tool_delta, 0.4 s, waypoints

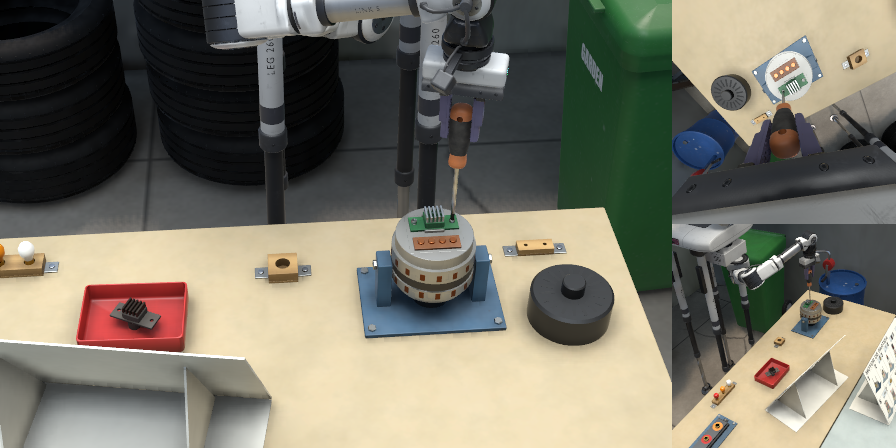R 172 942 1240, 0 100 0, -97 0 23, 31. Base. Camera 1261, 0 67 74, 100 0 0

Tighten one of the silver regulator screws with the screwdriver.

R501496502500500595491 B500500500
